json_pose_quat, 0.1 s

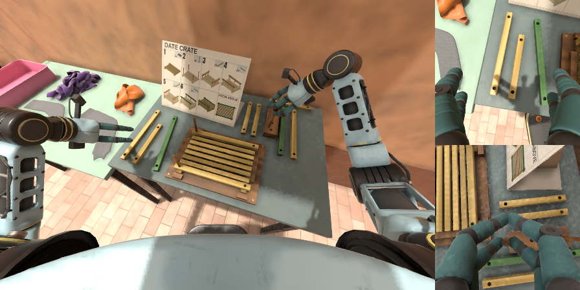R 548 -213 986, 21 49 -85, 92 -38 1, 0, tips 19 -5 131, 19 7 131, -19 9 131, -19 -13 131. L 432 360 986, 56 -8 -82, -15 -99 0, 112, tips 19 66 131, 19 -66 131, -19 -66 131, -19 66 131. Base. Head 0 57. Camera 123 0 1391, 54 0 -84, 0 -100 0
{"right": {"position": [0.548, -0.213, 0.986], "rotation": [0.152, -0.798, -0.535, -0.232], "gripper": 0.000, "thumb": [0.019, -0.005, 0.131], "index": [0.019, 0.007, 0.131], "middle": [-0.019, 0.009, 0.131], "ring": [-0.019, -0.013, 0.131]}, "left": {"position": [0.432, 0.360, 0.986], "rotation": [0.022, 0.951, -0.072, 0.298], "gripper": 0.112, "thumb": [0.019, 0.066, 0.131], "index": [0.019, -0.066, 0.131], "middle": [-0.019, -0.066, 0.131], "ring": [-0.019, 0.066, 0.131]}, "base": [0.000, 0.000, 0.000], "head": [-0.001, 1.001]}

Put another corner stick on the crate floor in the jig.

{"right": {"position": [0.492, -0.184, 0.986], "rotation": [0.178, -0.757, -0.592, -0.214], "thumb": [0.019, 0.001, 0.128], "index": [0.019, -0.002, 0.127], "middle": [-0.019, -0.001, 0.127], "ring": [-0.019, -0.003, 0.127]}}
